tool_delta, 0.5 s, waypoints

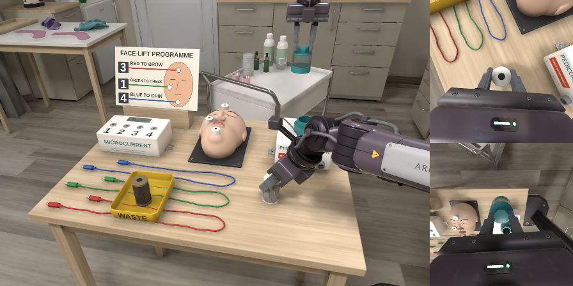R 252 276 931, 0 100 0, 99 0 -15, 31. L 116 493 577, -40 85 35, 66 0 75, 38. Base. Camera 551, -2 55 84, 100 4 0

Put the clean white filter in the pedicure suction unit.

R500500500500500500469 L576578404491500514490 B500500500
